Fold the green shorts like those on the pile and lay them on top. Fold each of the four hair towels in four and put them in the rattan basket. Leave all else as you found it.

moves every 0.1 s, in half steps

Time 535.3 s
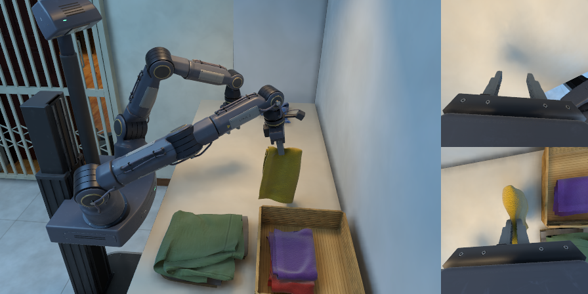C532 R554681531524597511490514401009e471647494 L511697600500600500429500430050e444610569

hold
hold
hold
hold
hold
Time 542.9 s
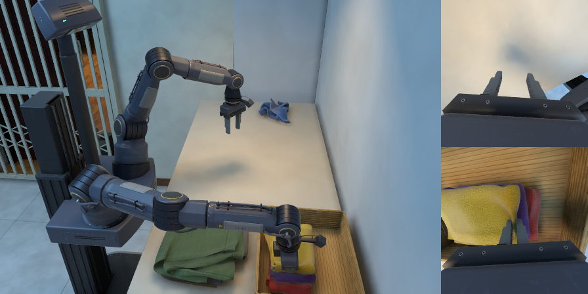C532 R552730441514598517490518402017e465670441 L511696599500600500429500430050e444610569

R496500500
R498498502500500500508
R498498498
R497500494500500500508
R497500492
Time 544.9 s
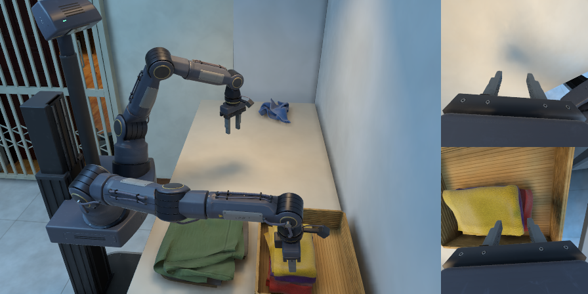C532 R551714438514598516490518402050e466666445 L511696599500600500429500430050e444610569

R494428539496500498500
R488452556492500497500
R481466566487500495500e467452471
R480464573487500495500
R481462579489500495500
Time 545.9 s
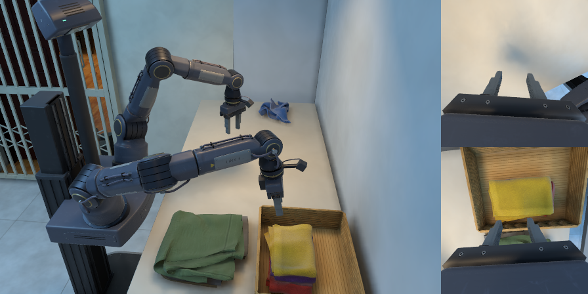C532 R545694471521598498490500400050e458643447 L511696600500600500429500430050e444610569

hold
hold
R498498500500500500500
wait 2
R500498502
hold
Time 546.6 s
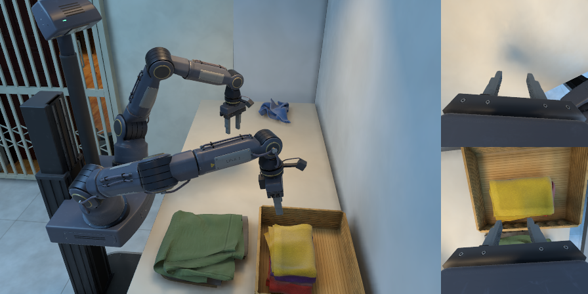C532 R545694471521598498490500400050e458643447 L511696599500600500429500430050e444610569

hold
R498498500
hold
B500501500
R498498500 B500505500
B500513500
B500522500
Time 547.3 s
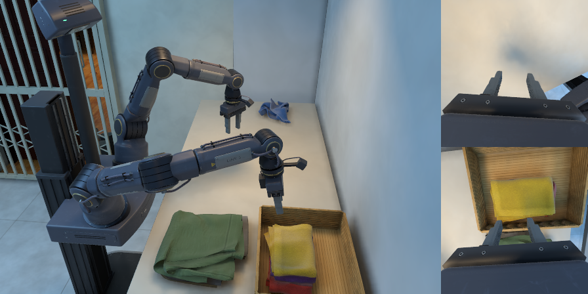C532 R545694473521598498490500400050e459643449 L512696601500600500429500430050e445610571

B500531500
B500540500
B500548499
B500554499
B500559499
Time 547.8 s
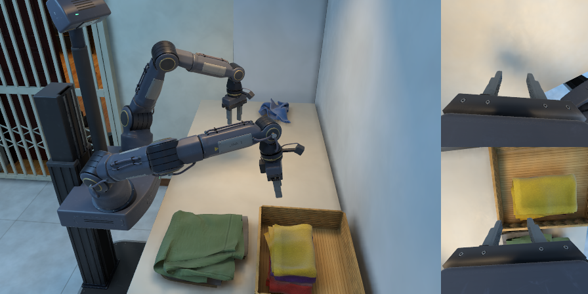C532 R547694494521598498490500401050e461643471 L514696623500600500428500430050e447610592

B500564500
B500569500
B500572499
B500574499
B500575499
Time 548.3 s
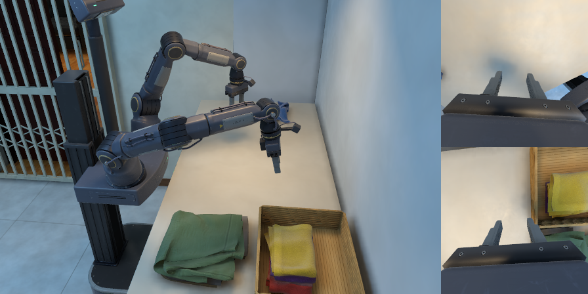C532 R551694529521598498490500401050e464643506 L518696658500600500428500430050e450610628

B500573500
B500571500
B500567500
B500564499
B500558499
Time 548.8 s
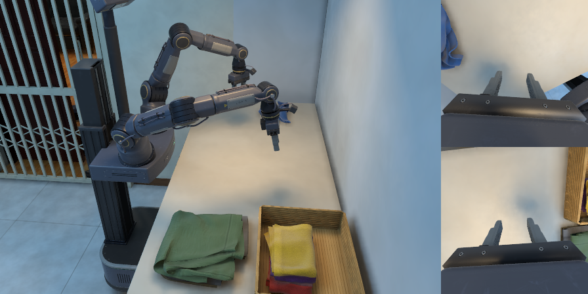C532 R554694565521598498490500401050e467643542 L521697694500600500428500430050e454610663

B500553499
B500547500
B500539500
B500530500
B500521500
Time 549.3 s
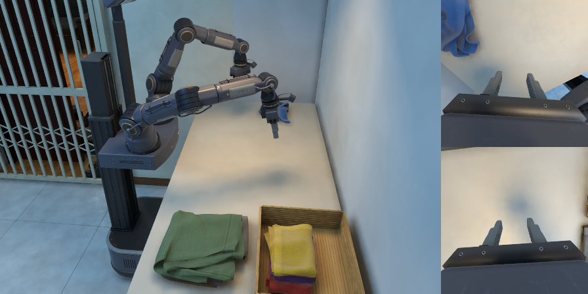C532 R557694588521598498489500401050e470643564 L524697717500600500428500430050e456610686

B500511500
hold
hold
hold
hold
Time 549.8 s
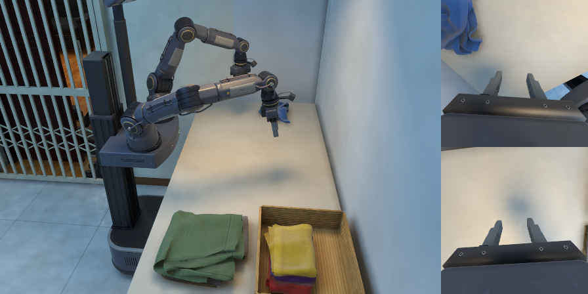C532 R557694590521598498489500401050e470643567 L524696719500600500428500431050e457610689

hold
R485502512509508507500
R472504521518518516500
R467506526520522520500
R467506526520522520500
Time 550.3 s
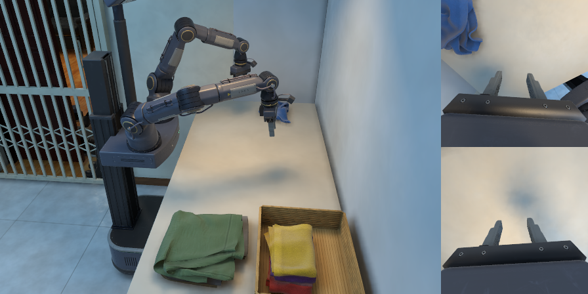C532 R553695594513599506479508403050e471644567 L524696719500600500428500430050e457610689

R465506528522522520500
R465506528522522520500
R465504528522520520500
R467504528522520520500
R467504528522522520500
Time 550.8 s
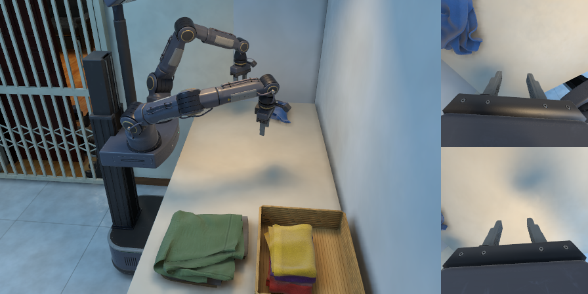C532 R545697601498597524459521411050e470646564 L524696719500600500428500431050e457610689

R469504530522522520500
R467504528522522520500
R469504528522522520500e498522478
R469502528522522520500
R469502528522520520500
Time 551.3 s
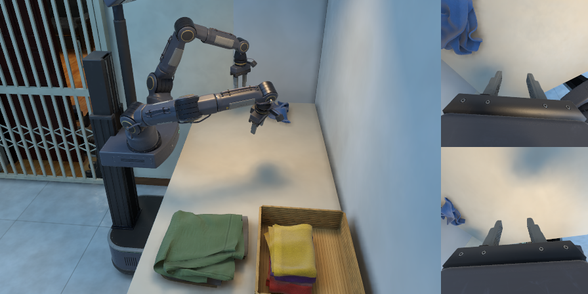C532 R537698608488589544438528427050e469650559 L524696719500600500428500431050e457610689

R469502528522520520500
R469502528522522520500
R471502529522522520500
R469502528523522522500
R471502527522520520500
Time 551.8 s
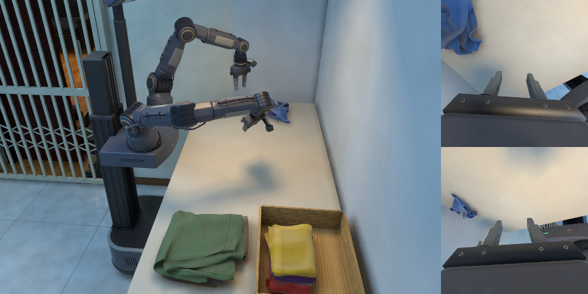C532 R530699615484576563420528446050e465653552 L524696719500600500428500431050e457610689

R471502527522522520500
R471500527522522520500
R471500527522522520500e481524470
R473500525520520518500e481526472
R473502525520520520500
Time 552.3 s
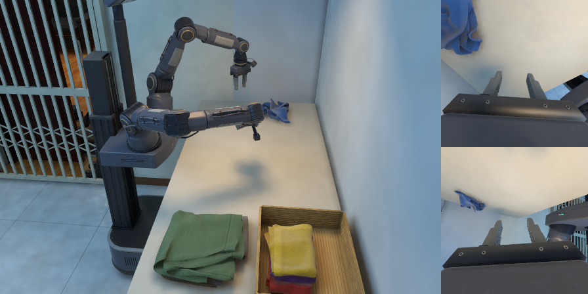C532 R523699622486559579408521468050e459658545 L524696719500600500428500431050e457610689

R473500527522522520500
R475500527522522520500
R475500525522522520500
R475500525522522520500
R475500525522522520500
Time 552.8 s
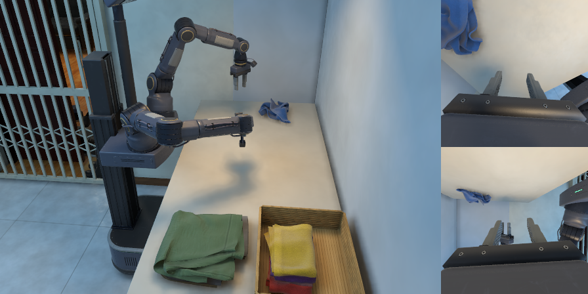C532 R516700628494540591401508490050e452663538 L524696719500600500428500430050e457610689

R474500523520520518500
R483500514513512511500
hold
R498498502
hold
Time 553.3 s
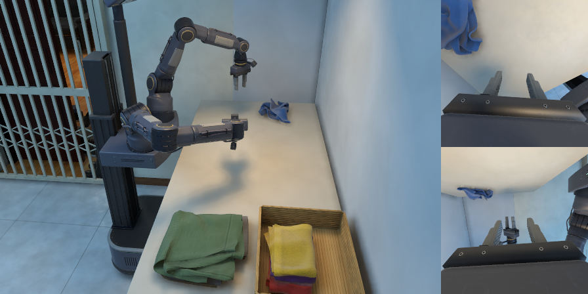C532 R513700631499531595400500499050e448667535 L524696719500600500428500431050e457610689

hold
L498500502
L496506502500496502500
L494514505503494506500e513504507
L493522507505490508500e515504512
L493528509507488509500e520506516
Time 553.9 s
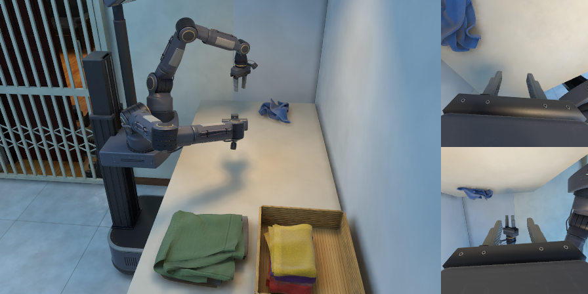C532 R513700631499531595400500499050e448666535 L523699719497600502431499428050e459611690

L491536511509484511500e524512519
L491542513509482513500e529514523
L490544515511480513500e531516527
R498498502 L492548515513478513500e534516532
L492550515515476510500e534518536
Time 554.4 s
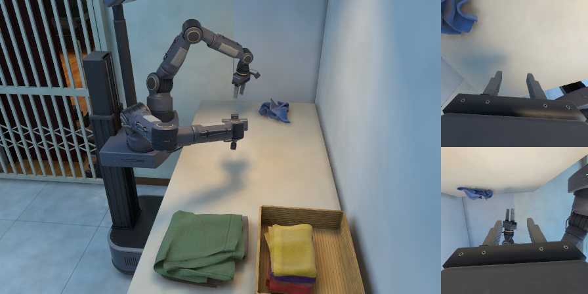C532 R513700631499531595400500499050e448666535 L522710723484598510444500417050e465614696

L496550515515474508500e533522541
L498552514517472506500e533524547
L503550512516472502500e532524551
L507548511516472496500e530524553
L513546511515472492500e526528557
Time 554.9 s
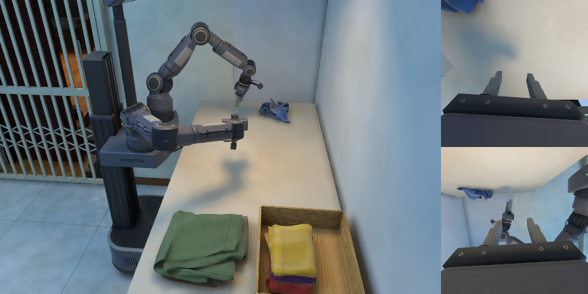C532 R513700631499531595400500499050e448666535 L522724726477595519466511407050e474620708

L519540508513470489500e523528560
L525534505510470485500e519530562
L530530503508468481500e515530565
L536524502507466475500e511530565
L542516501505466473500e507528564
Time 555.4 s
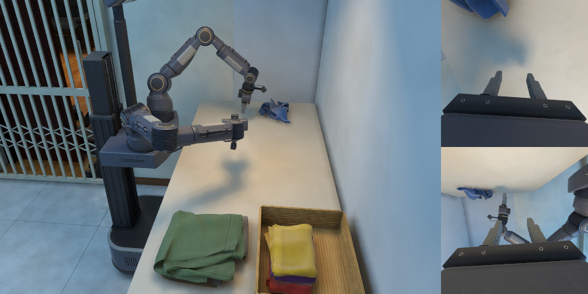C532 R513700631499531595400500499050e448666535 L529733727485596523495522403050e478627724

L545508503501466472500e503528560
L547502503499466470500e498526559
L547494505496464468500e496524557
L545488507495466470500e494522551
L545482511495468470500e491522547
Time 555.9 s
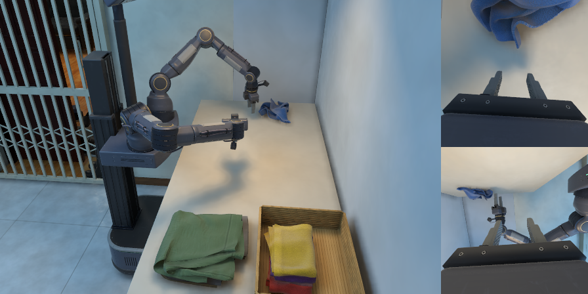C532 R513700631499531595400500499050e448666535 L542733728503598520531518406050e477633739

L542480512495470472500e490520541
L538478512493472475500e490518537
L534478512493476477500e491516531
L527478511494480481500e493514525
L519482508496484484500e494510519
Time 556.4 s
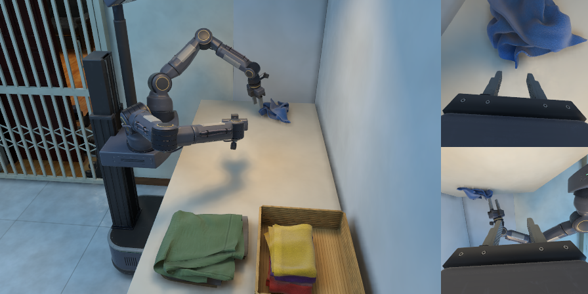C532 R513700631499531595400500499050e448666535 L552728731520596517554504416050e474637748

L513486507497490490500e497508512
L506492503497494494500e499506508
L502496502
hold
hold
L502508500500500500476
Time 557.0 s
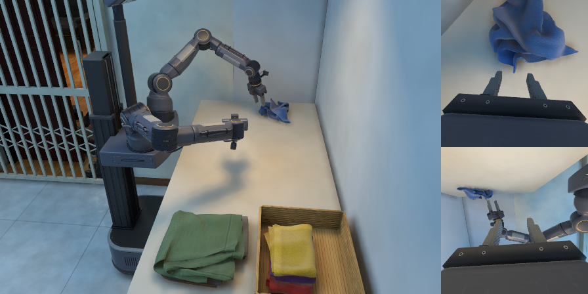C532 R513700631499531595400500499050e448666535 L554726732524596517559500419050e474638750

L504518500
L506524501
L504524504
L505526506
L505528506
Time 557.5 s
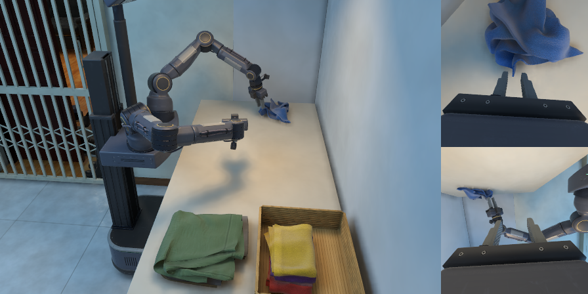C532 R513700631499531595400500499050e448666535 L555732733523596517559500419026e476641750

L507528507
L507528505
L505528506
L504526504
L505524506
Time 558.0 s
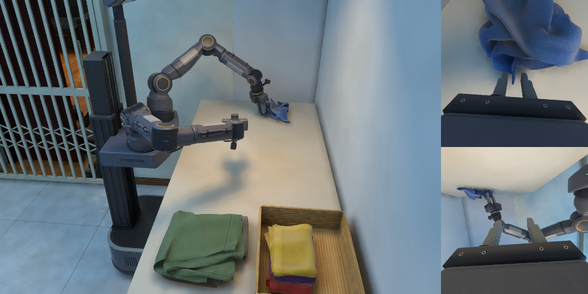C532 R513700631499531595400500499050e448666535 L557740734523596517559500419026e479646750

L505520506
L502512504
hold
hold
L498498498500500500474
hold
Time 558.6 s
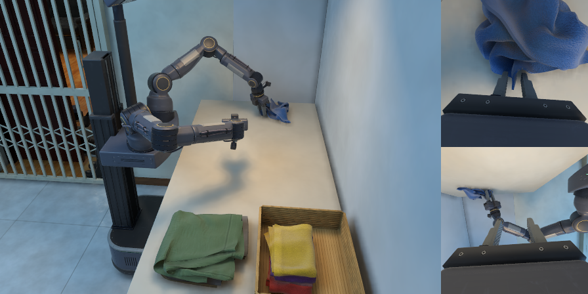C532 R513700631499531595400500499050e448666535 L558743735523596517559500419026e481648750

hold
hold
hold
hold
hold
hold
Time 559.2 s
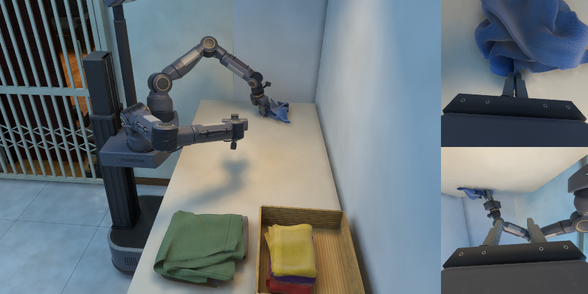C532 R513700631499531595400500499050e448666535 L558743735523596517559500419003e481648750

L491474489500498504500e498496500
L486448479499496510500e495484494
L481434474497494512500
L481438474497494512500
L481438474497494512500
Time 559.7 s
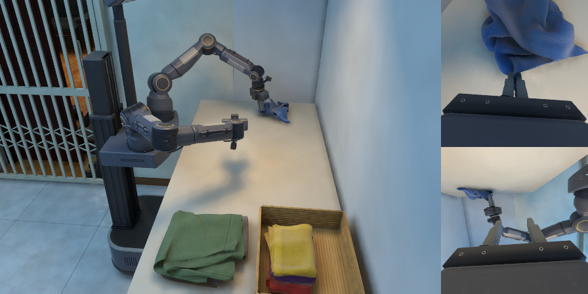C532 R513700631499531595400500499050e448666535 L555732730516597517561504421003e479643748

L481436472498494514500
L473426471492492515500
L466412469485490514500
L460402468481490514500e476472503
L460404468481490514500e480478502
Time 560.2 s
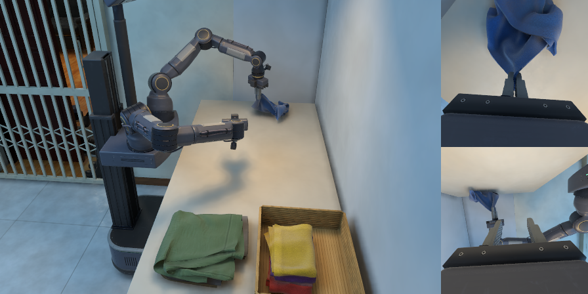C532 R513700631499531595400500499050e448666535 L548711722503600508566504425003e475636746

L462404468481490514500
L462402468481488514500
L460402466480488516500
L460402468480488516500
L462402468481490514500
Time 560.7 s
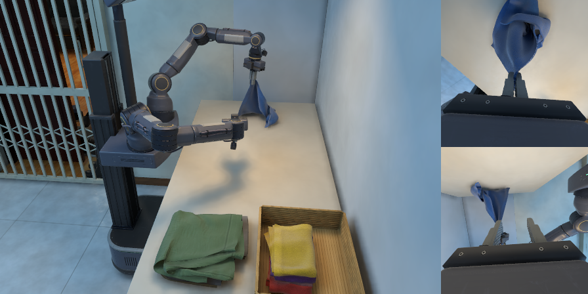C532 R513700631499531595400500499050e448666535 L539687714490599491573501431003e470629745

L460402468481490512500e491486493
L460410470477488509500e484488504
L463414474474486505500
L463418478474486503500
L463418476474488503500
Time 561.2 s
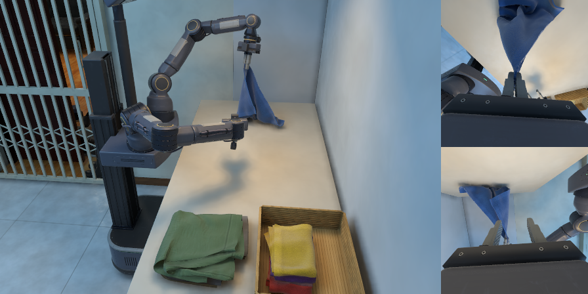C532 R513700631499531595400500499050e448666535 L529663706485594470580493440003e464624745

L465418478474488501500
L465418478474486501500
L463416478472486501500
L463416476472486501500e469486509
L465416476474486501500e471488509
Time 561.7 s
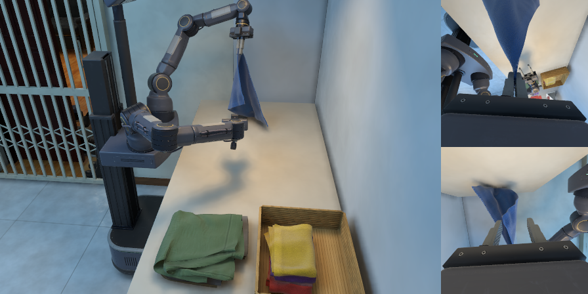C532 R513700631499531595400500499050e448666535 L520642700489584447586481452003e454619747

L467418477474488503500e470486505
L472430483476490501500e474488503
L480444486478490500500e478492504
L485452490480492500500
L487452489480492500500
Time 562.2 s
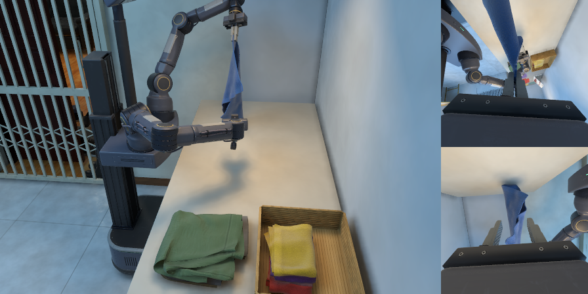C532 R513700631499531595400500499050e449666535 L515625696494572430590474465003e448616748

L485450490480492500500
L483450490480492500500
L485450490480492500500
L487454489480492502500
L489470493486494502500
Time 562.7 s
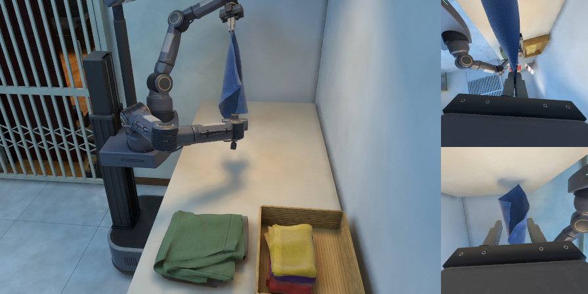C532 R513700631499531595400500499050e449666535 L511613693498558419592470477003e442614748

hold
hold
L498498500
hold
hold
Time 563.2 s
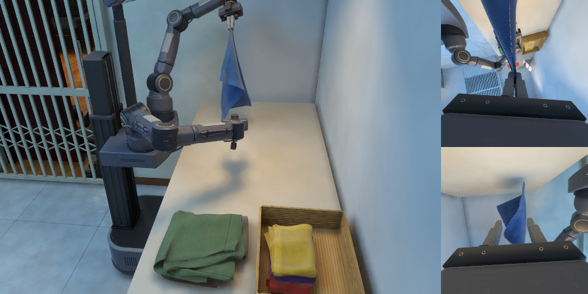C532 R513700631499531595400500499050e449666535 L511611693499556417593470479003e441613748

hold
hold
hold
hold
hold
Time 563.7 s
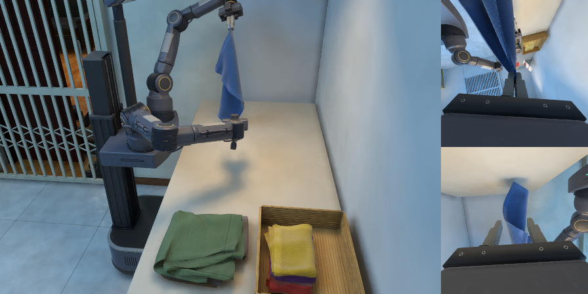C532 R513700631499531595400500499050e449666535 L511611693499556417593470479003e441613748

hold
hold
hold
hold
hold
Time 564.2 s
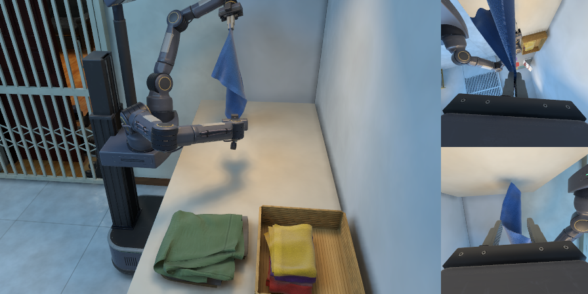C532 R513700631499531595400500499050e449666535 L511611693499556417593470478003e441613748

hold
hold
hold
hold
hold
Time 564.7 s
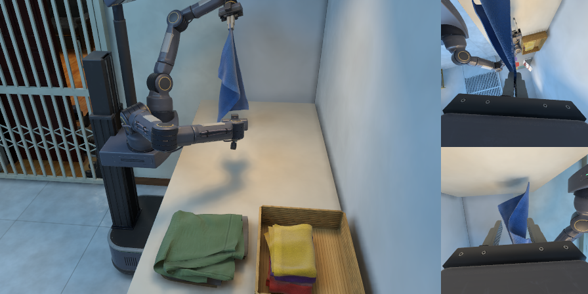C532 R513700631499531595400500499050e449666535 L511611693499556417593470478003e441613748

hold
hold
hold
hold
hold
